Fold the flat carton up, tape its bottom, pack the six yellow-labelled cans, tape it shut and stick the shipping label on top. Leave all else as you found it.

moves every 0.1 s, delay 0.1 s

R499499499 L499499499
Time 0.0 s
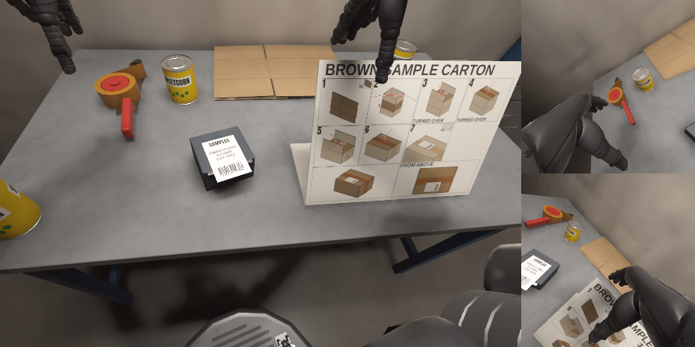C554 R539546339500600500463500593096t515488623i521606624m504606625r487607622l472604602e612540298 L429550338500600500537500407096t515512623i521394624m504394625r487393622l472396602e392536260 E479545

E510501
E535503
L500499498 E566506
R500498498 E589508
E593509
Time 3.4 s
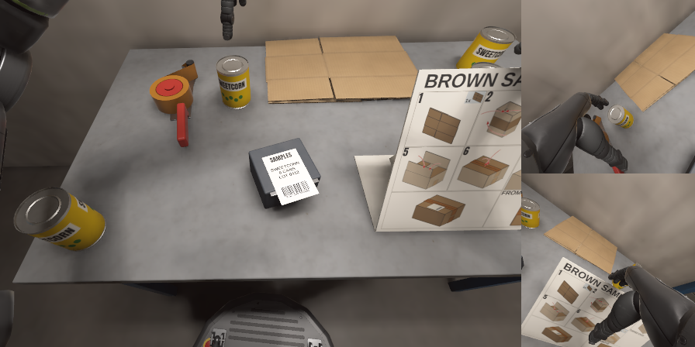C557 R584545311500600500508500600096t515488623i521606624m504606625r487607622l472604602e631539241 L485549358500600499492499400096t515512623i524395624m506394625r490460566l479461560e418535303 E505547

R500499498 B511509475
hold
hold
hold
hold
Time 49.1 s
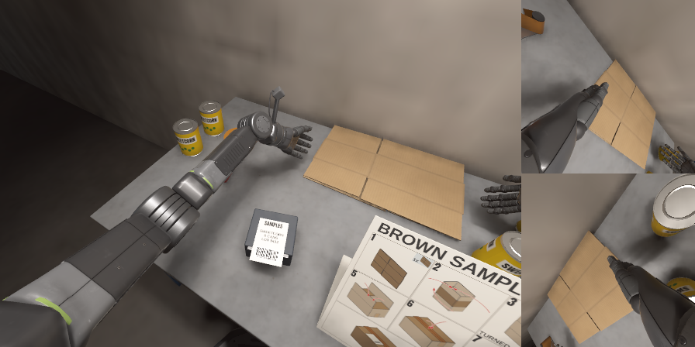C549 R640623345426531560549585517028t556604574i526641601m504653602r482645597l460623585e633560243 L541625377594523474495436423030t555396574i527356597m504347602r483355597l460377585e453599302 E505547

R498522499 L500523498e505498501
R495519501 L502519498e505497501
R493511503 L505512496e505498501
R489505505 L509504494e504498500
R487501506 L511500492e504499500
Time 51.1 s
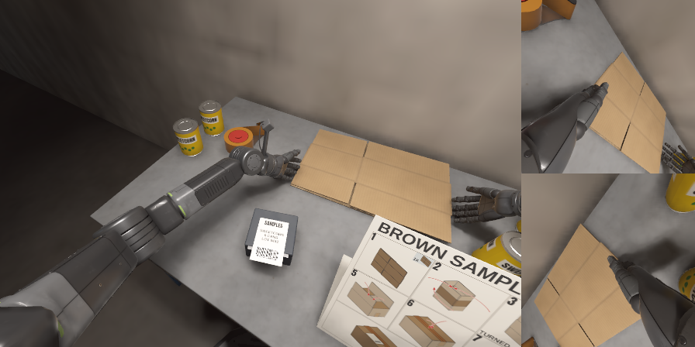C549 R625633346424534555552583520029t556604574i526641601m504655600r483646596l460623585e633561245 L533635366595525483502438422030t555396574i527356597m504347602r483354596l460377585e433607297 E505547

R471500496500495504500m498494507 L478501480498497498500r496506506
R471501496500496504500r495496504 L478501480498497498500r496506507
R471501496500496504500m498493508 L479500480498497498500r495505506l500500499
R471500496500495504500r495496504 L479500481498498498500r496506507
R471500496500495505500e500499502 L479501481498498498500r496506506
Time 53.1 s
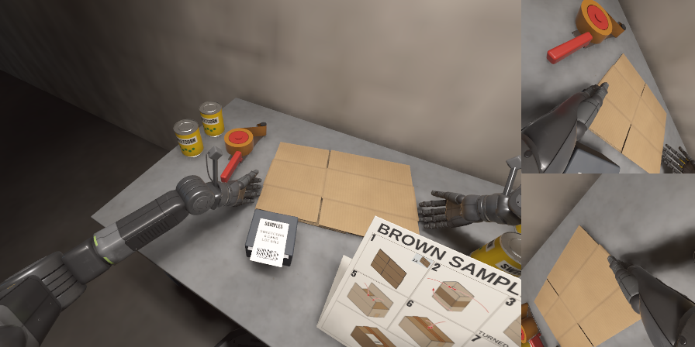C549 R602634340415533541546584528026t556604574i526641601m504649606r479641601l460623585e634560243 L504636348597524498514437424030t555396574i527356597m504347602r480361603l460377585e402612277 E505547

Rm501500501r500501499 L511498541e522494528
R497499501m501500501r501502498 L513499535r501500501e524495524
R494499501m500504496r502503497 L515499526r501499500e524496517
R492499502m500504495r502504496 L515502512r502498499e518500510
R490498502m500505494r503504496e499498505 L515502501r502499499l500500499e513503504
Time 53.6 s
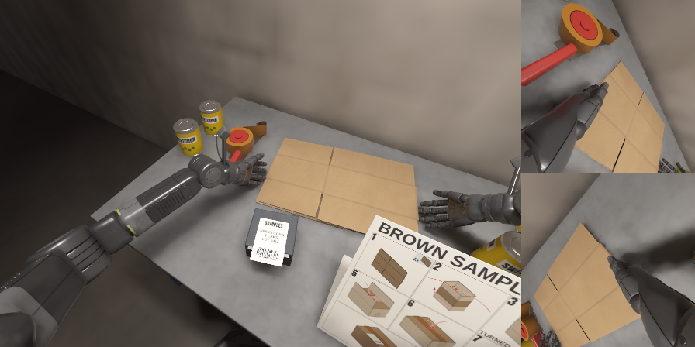C549 R602633339415532541545585528027t556604574i526641601m505652605r480642601l460623585e634560242 L509635366597523497513436424030t555396574i527356597m504347602r481359602l460377586e414608289 E505547

R488496503m500501499r502504496 L513502496r501499499e509504500
R487492503m499499501r502503497 L512502495r500499499e507504499
R486488503m499495505 L511502495r499500499l500501501e506504500
R484484504m499493508r501499501 L511501494l500501501e506503499
R482481505m499493508r501498503 L511501493499501497500r497502502l499503504e506503499
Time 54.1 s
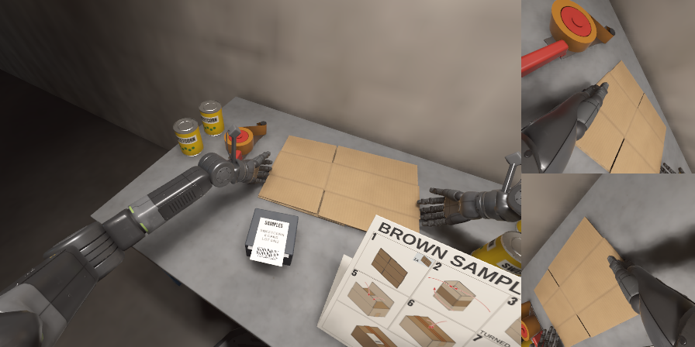C549 R599631340415533542546584527031t556604574i526641600m505660594r482650592l460623585e634559243 L513635366597525499515437424030t555396574i527356597m504347602r484353595l461376583e416609290 E505547

R480481505m499492510r501496505 L512501493r497503503
R479485505m499490513r501494508 L514502492r497504504
R479488506m499487517r501493509 L515502492
R478491506m499485520r501491513 L516502491r496505505l498503504
R479491506m499484521r502489515 L514503492r495505504l498504506
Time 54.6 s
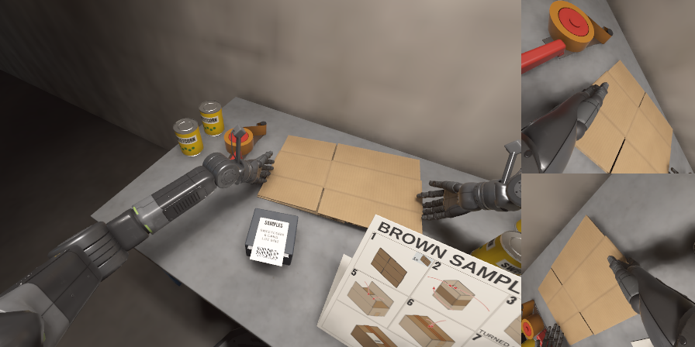C549 R595625342417536542549583526033t556604574i526641600m504663587r482653585l460623585e634556244 L516635366596528501518439423030t555396574i527356597m504347602r485352594l461373580e418609291 E505547

R481488504m499482523r502487517 L511503492r495505504l497505506
R484482503m499480524 L506503493r494505504l498509510
R488474501m499479525r502485519 L501503494r494504503l498509511
R490469501m499478525r502483519 L497503495l497509510
R488465502m499478524r501484518 L496503497r494505504l497510510
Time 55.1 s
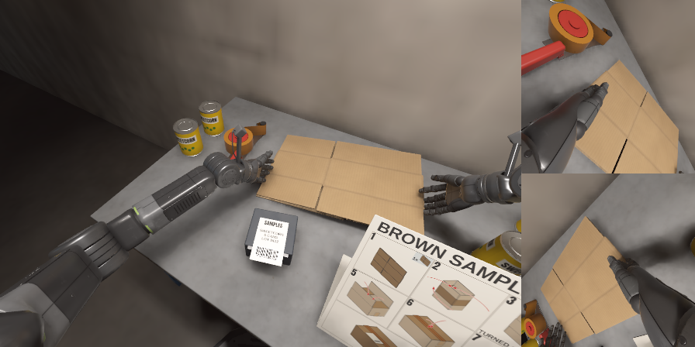C549 R595618342418537543550583525031t555604574i526641600m505660593r482650591l460623585e634555241 L514635366596529501518440422030t555396574i527356597m504347602r484352593l461375582e417609290 E505547

R486467502m499480521r501485515 L496503497r493505504l497508508
R485476502m499480519r501486514 L499503496r494504504l498510509
Rm498480518 Lr494503503l498505504
Ll498505503
Rr500491508 Lr494499499
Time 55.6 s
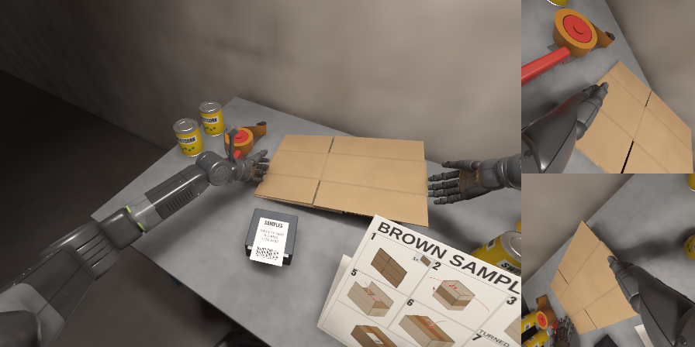C549 R595607342417536543550583526027t556604574i527641600m505652604r483641602l460623585e635554239 L511635367596527499517439422030t555396574i527356597m504347602r482356596l460378587e415608290 E505547

Rm497484514 Lr495503504l498505503
hold
R489506502m498486512r500493506 L508505493l499505505
R490516501m498486512r500494505 L511505493r496505506l499506505
R490523501r500495504 L514505492l499506506
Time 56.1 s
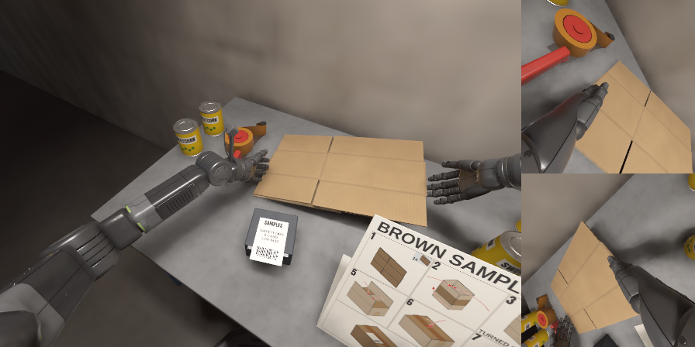C549 R595608343417536542549583526027t556604574i527641600m505650605r483640603l460623585e634554239 L511635367596527500517440422030t555396574i527356597m504347602r482354595l459376582e415608290 E505547

R488524502m498487511r500496504 L516505491r496506507l499507508
R487522504m498487511r500497503 L517505491r496507508l500508509
R485519504m498487512r500498502 L517504491l500509510
R484518504r501497503e498503511 L518504490r497509511l500510511
R484516504 L520504489r497510512l500511512
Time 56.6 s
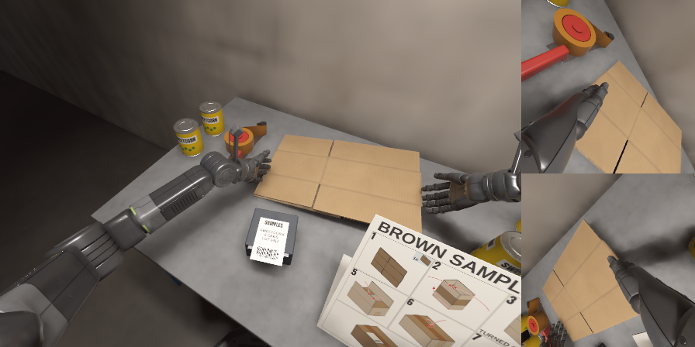C549 R596620342417536542550583526029t556604574i527641600m503655599r482645597l460623585e634556242 L514635367595530502520440422030t555396574i527356597m504347602r481351592l459373578e417609291 E505547

R482511505m499482517 L521504489r497509511l500512514
R479505505 L522503488r497512514
R476499505m500481519r501492509 L523503487r497514515l501514516
R474496506m500478522 L524503487r498515517l501515518
R475495505m500476524 L524503487r498517518l501517519
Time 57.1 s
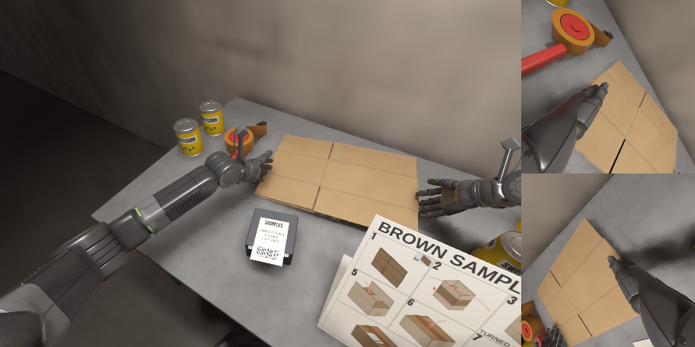C549 R594624343418538543551582525031t556604574i527641600m504660594r482649591l460623585e634556245 L516635366595532503522441422030t555396574i527356597m504347602r481349589l459371575e419610291 E505547

Rr501488514 Lr498517518l501518520
R478497504m499474527r501487515 Lr498518519l502519521
Rm499472528r501486516 Ll502520522
Rr501485517 Lr498518520l502521523
Rm499472527r501484518 Lr499519520l502522523
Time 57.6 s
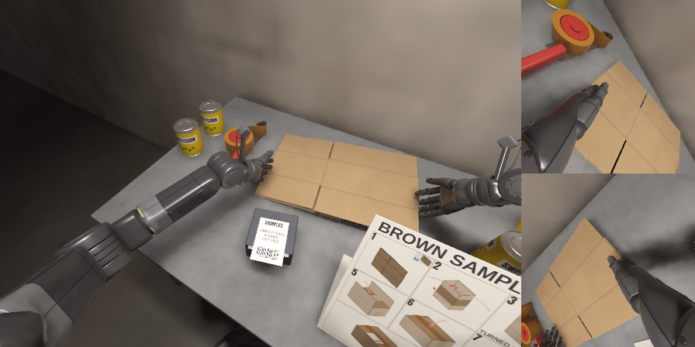C549 R594624343419539543553581525032t556604574i527641600m504660593r482650590l460623585e634555245 L516636367594533504524442422030t555396574i527356597m504347602r482350590l459371577e420610291 E505547

Rm499471528r501483518 Lr498520520l502523523
Rm499470528r500485517 Lr498521520l502525523
R477494503m499470528r500484517 Lr498522521l502526523
R476489503r500483518 L522501486l502526523
R477484503m498469528r500482519 L520501486r498522520l502526522
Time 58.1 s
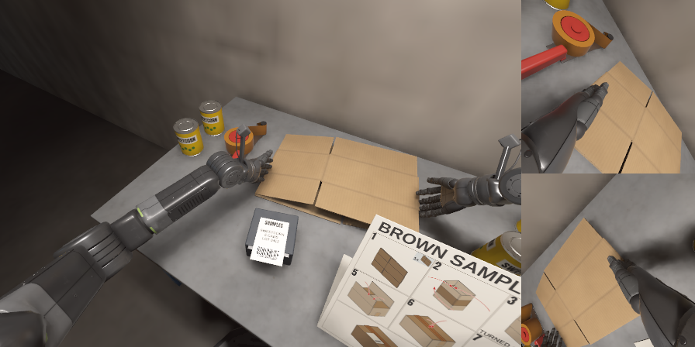C549 R594624343419539544553582524031t555604574i527641600m505659594r483650592l460623585e634555245 L516636367594534504524442422030t555396574i527356597m504347602r482352593l459373580e420610291 E505547

R479480502r500481519 L518501486r498523521
R481477502r500480520 L515501487r498523521
R481476501m498468527r499480518 L513501488r498524520
R481475501m497468525r499480517 L510502490r498522518
R481475501m497471522 L508502490l502521515
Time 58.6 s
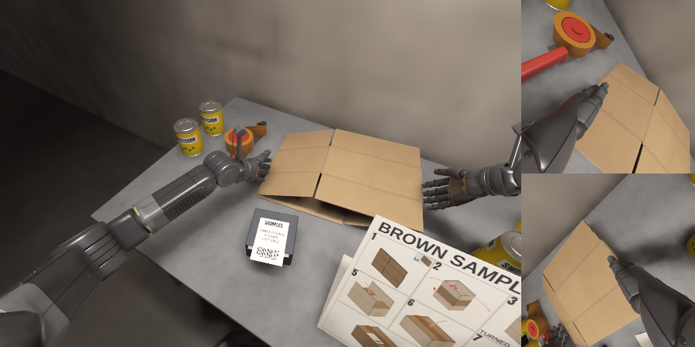C549 R594614343419540544553581525029t556604574i527641600m506654602r484644599l460623585e634554242 L514636367595533503522442422030t555396574i527356597m504347602r483357600l459379587e418609290 E505547

R482482501r498484512 L510502490l502520514
R483492500m496475516r498487509 L512501490r497516512l503519512
Ri500500499m495477514r498491506 Lr496513510l502516510
Rm494481512r497493505 Lr496512509l502515510
Rm493484510r497497502 Lr495511508l502513509
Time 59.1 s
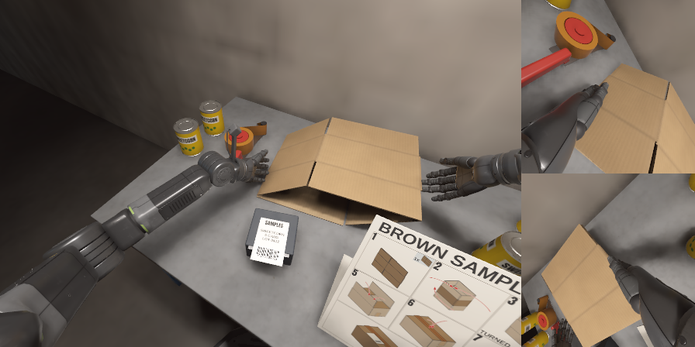C549 R593606344418537543552581527022t555604575i526640601m507641613r484631610l460623585e635553240 L512636367595530501520441422030t555396574i527356597m504347602r484362605l460385592e417609290 E505547

R486500499i500504495m493487509r497499501 L518501488r495509507l502512508
R488486499m492488508r497500500 L524501487r495509507l503511508e510504501
R489472499m492490507r497501499 L532501485r494508506l503511508
R487464501m492491507r497502499 L539500483r494507505l503509507
R483464502m494493506r498504497 L542500482r493506505l502508506
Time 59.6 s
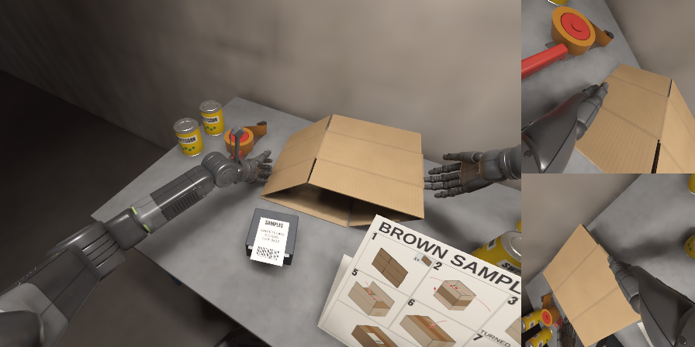C549 R593598343417536543550582527023t556604575i526641601m504642612r482633608l460623585e635552239 L517635366596529501519440422030t555396574i527356597m504347602r484362605l461385593e420610291 E505547

R476468505m494494505r500508493e499492508 L544500482r494506505l501505504
R472472508m497498501r502509492e498491512 L540500485496502493500r496507505l500502501
R467482509m497502498r502508492e497492517 L527497490496501490500r497502502l500497498
R461493510m499504497e494494521 L514496493495500486500r498500500l499493494
R458501511t501500500m500506495e494494524 L500495498495500484500r498498498l498491492
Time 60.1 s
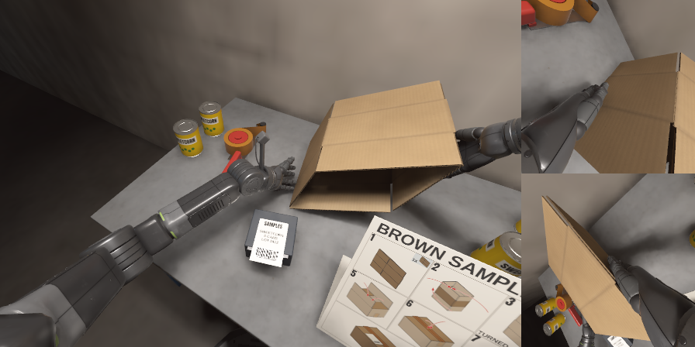C549 R580586346415532541545585528022t556604575i526641601m497640614r482644599l460623585e633549245 L534635359598519497510435425030t555396574i527356597m504347602r479366608l463389596e429614290 E505547

R459504512m501506495e494494525 L491495500495501483500r499497497l498492493
R463509510m502506495e493496525 L485495503494501482500r499497497l498493493
R467511509t499500500m503505496 L484495504494500481500r500496497
R469514508t500499500m506506494 L483497504494500481500r501497497
R470514508t499500500i501503496 L484498504494500481500r501497497l500499499
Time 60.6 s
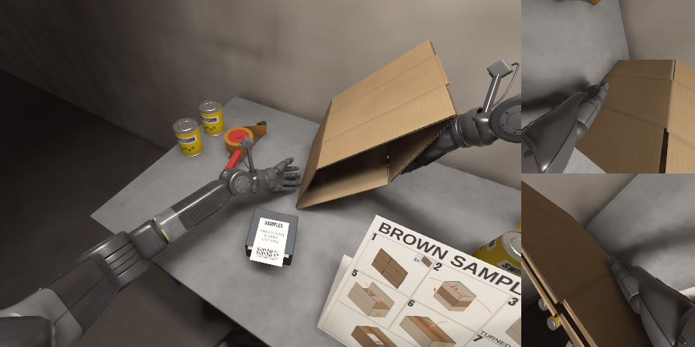C549 R564589351414532541545585528027t556604574i526641600m499650607r482645597l460623585e630546255 L530631360600493496492428431030t555396574i527356597m504347602r477361603l460378586e426615287 E505547

R471517507m504503496 L483498504494500480500r502495495
R473518507m502501498 L484499503494500480500r503496496
R475519507t502500500 L484500503495500480500r504498497
R478516506t501500500 L486500503495500482500r503499499
R486510503t499500500i500502497 L491500502497500489500r501500500
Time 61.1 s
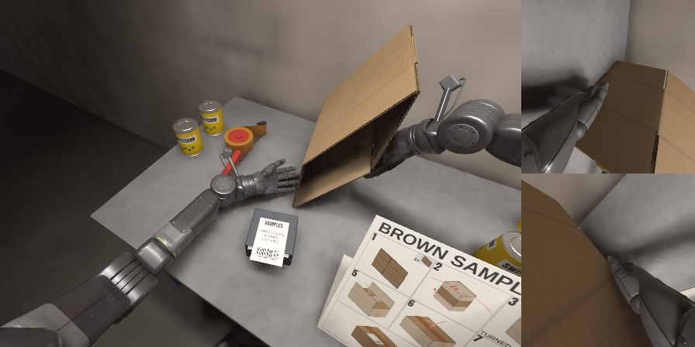C549 R551598355414531541544585528029t556604574i527641600m505653602r482645597l460623585e625547266 L522630362592461499469428438030t555396574i527356597m504347602r481355598l460377585e432622279 E505547

hold
R498499499
Rt501500500
Rt502500500
R507498498e502497496 L499499499
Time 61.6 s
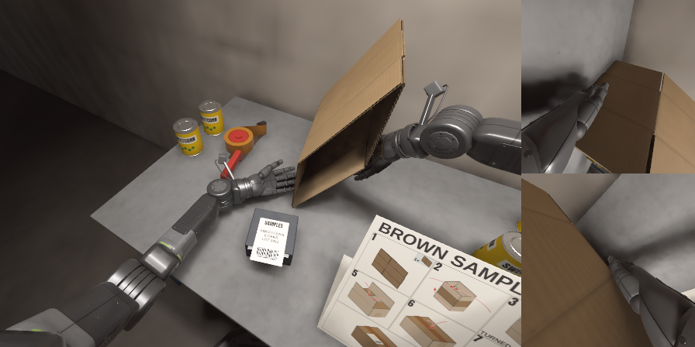C549 R547601356414531541544585528028t556604574i526641601m505653602r482645597l460623585e624548268 L520630363588453500462430439030t555396574i527356597m504347602r482355597l460377585e435624277 E505547

R518497496t499500500
R527495495t499500500
R529495495
R529495495t500500501
R528496496t499500501
